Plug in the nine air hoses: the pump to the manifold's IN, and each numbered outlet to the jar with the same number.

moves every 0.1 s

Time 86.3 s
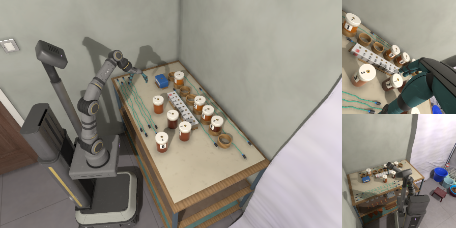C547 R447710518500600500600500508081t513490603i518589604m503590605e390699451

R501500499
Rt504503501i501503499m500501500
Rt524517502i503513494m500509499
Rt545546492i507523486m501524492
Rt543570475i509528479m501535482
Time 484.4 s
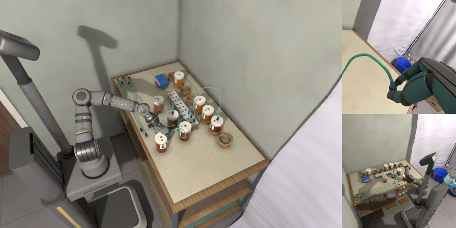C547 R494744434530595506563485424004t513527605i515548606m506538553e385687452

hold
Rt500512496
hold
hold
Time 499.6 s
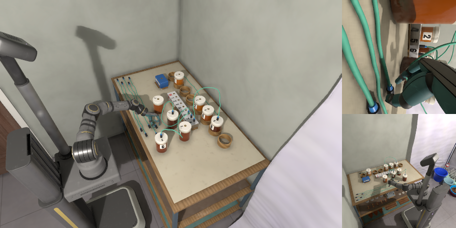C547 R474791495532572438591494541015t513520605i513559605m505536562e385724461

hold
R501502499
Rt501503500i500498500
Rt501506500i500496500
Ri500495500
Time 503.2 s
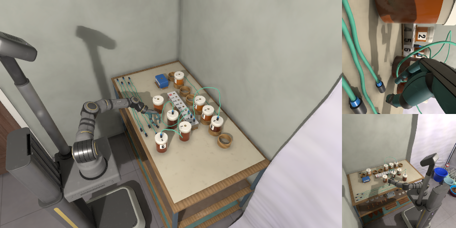C547 R474784495532572438591494541014t512520605i513558605m505536562e384719461

Rm500500501
hold
R500498499
R500488499
R500475499500499500500
R501461499500495500500
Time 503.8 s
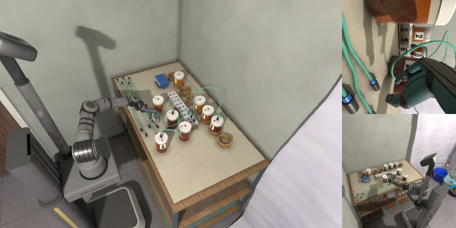C547 R474779495533572439591494541015t512520605i513558605m505536562e383717461

R501458499500490500500
R500475500500486500500
R499500500500484500500
R500524500500487500500
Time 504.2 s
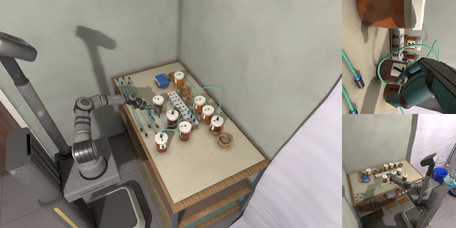C547 R474773495542572445583494556015t512520605i513558605m505536562e379708458

R501535500500492499500
R501534500
R501527499500499500500
R501515499
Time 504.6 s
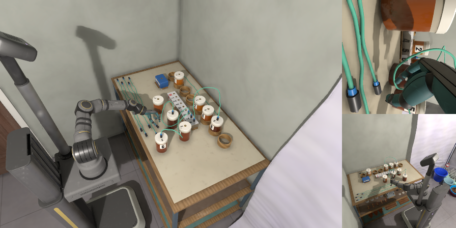C547 R474783495545571447580494559015t512520605i513558605m505536562e378715459

hold
hold
hold
R501507499
R501515498
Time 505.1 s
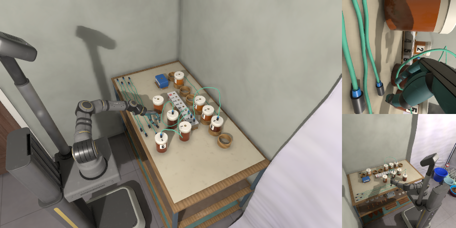C547 R474785496545572447580494560015t512520605i513558605m505536562e378716459

R501518498
R501515499
R501510500
R501508500
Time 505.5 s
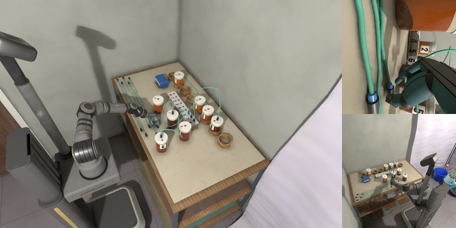C547 R475790495545572447580494559015t512520605i513558605m505536562e379720460

hold
R500502499
Rt502500500
Rt502504500i500498500
Rt502505500i500495500
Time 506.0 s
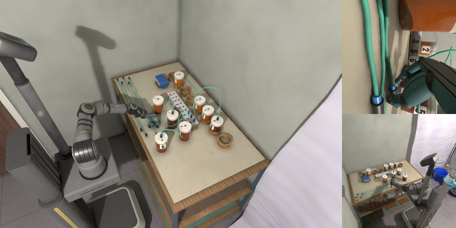C547 R474791495545572447580494559014t511521605i513558605m505536562e379720460

Rt502505500
R502501499t502506500i500495500
Rt502506500i500495500
Rt502507500i500495500
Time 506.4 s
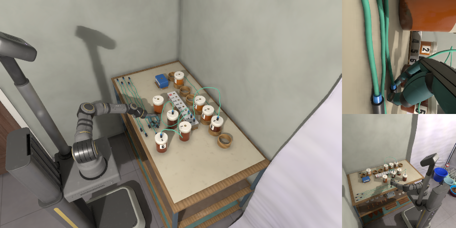C547 R474791495545572447580494559008t510524605i513552606m505536562e379720460

Rt502507500i500495500
Rt502508499i500494500
Rt503508498i501495498
Rt504517494i503486494m500500498
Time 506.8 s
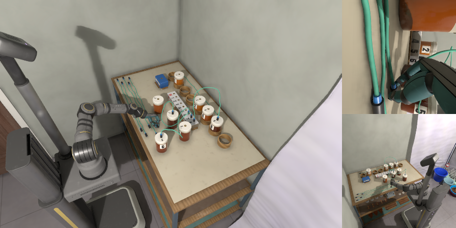C547 R474791495545572447580494559003t510527605i513549606m505536562e379721460

Rt505525489i505477488m500500497
Rt505526488i505475487
Ri505474487m500500497
Rm500500497
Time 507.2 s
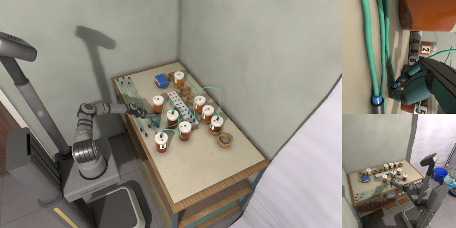C547 R475791495545572447580494559001t511529604i513549605m505537559e379721460

hold
Rm500500497
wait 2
Rt504525489m500500498
hold
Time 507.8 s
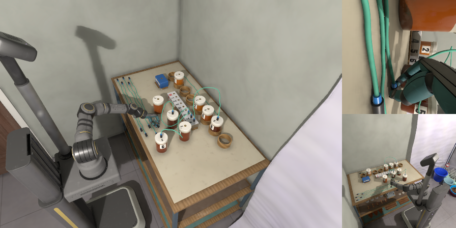C547 R475791495545572447580493559001t510529604i513549605m505537555e379721460

R500501499
Rm500501498
hold
hold
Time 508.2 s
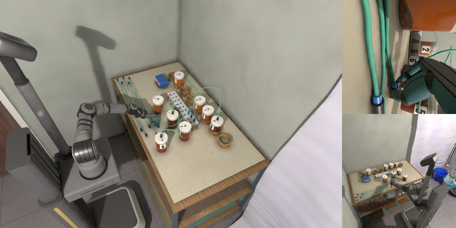C547 R475791495545572447580493559002t510529604i513549605m505538553e379721460

R500496499
R500490499
R501476499
R501464499t505518494i504481492e495477497
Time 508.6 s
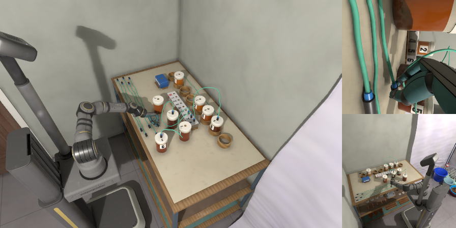C547 R475787495545572447580494560002t510529604i513549605m505538553e379718460

R501450499t504511497i502487496e494469495
R502442498501500501500i503487495e494462492
R504436497502500502500
R506435494503500503500t503516495i503485494
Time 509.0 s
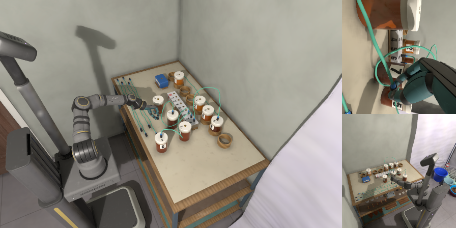C547 R475767495544573448580494560003t511528605i515548605m505538553e377706457

R511436489506501505500t503519493i502483492
R516439484510501507500t503521492i502481491
R521450479514501510500t504523491i502478490
R524463476516500512500t505525489i502477488
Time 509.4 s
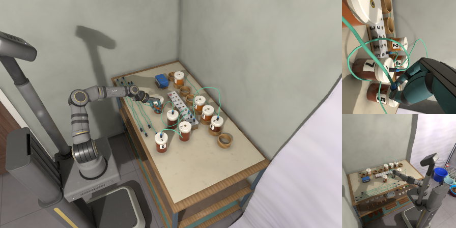C547 R480748490537583458581494558002t509528605i513548605m505538553e381687450

R524476476517500513500t507526489i505476488
R522484477518500513500t506520493i504482492
R520488479518500513500t505512496i501488495
R518490480518500513500t505513496
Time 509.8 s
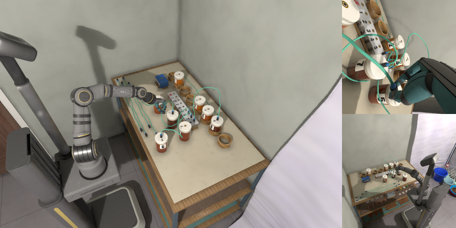C547 R487742483523594476582494557003t510528605i513548605m505538553e393672439

R518490481518500513500
R517491482519500513500t503515495i502487495
R517490482519500513500t503517494i503484493
R516491483519500513500t503520493i504482492
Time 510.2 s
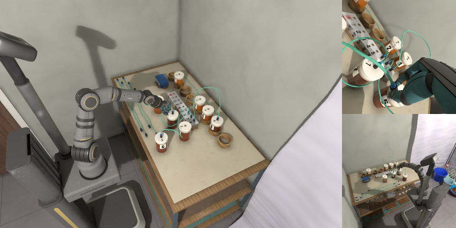C547 R492740478508600498583495556003t511528605i513548605m505538553e405664426

R517491484519499513500t503522492i504479491
R518492486519499513500t504524490i505477489
R521496489518498513500t504527489i505475488
R523500494518496514500i505475487
